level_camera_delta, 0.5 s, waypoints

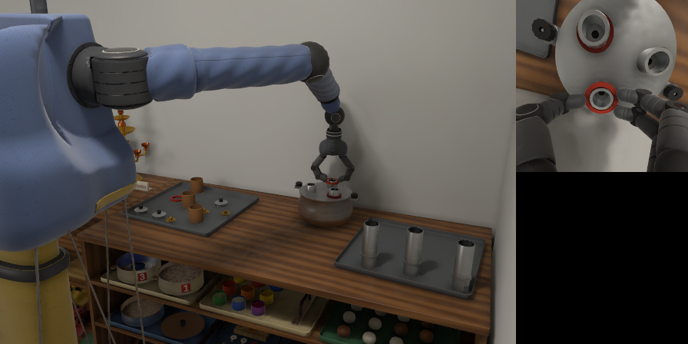R 293 681 1886, 0 100 1, -98 0 21, 44, tips 0 -36 160, 15 31 160, -15 30 160. Base. Camera 823, 0 32 95, 100 1 0

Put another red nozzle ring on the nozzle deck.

R500519501500500500485t500505498i500495499m500496499 B500500500
